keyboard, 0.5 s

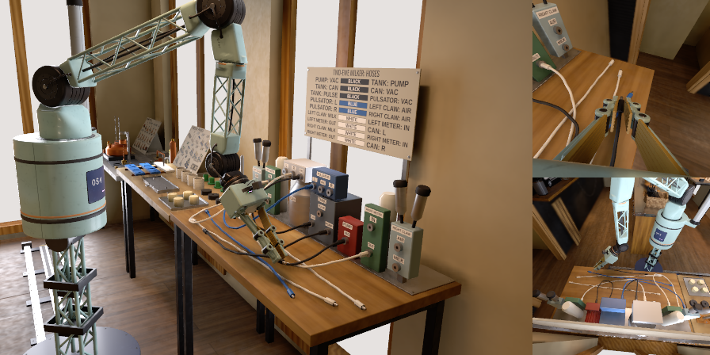R 44 540 1248, 53 70 -48, -70 4 -71, 14. Base. Camera 639, 1 24 97, 100 -2 0

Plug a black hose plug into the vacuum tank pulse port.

> d32 r48 w39 i3 q19 l2 x14
